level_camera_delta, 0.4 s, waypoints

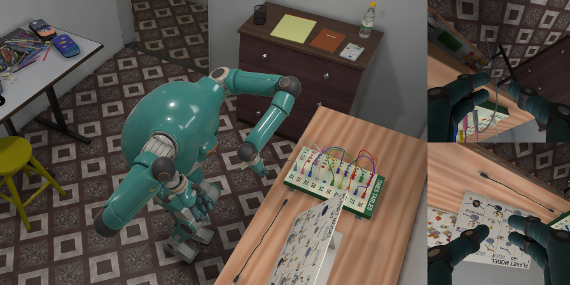R -20 1113 766, 51 86 -4, -1 5 100, 22, tips 0 -20 145, 12 19 146, -12 19 146. L 205 1360 1166, 33 85 41, -40 -27 87, 22, tips 0 20 145, 12 -19 147, -12 -19 147. Base. Camera 2193, 0 72 69, 100 0 0

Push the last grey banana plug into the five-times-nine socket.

R500501499500500500501t500500500i500500500m500499499 L500500499500499501501t500500500i500500500m500500500 B487537500
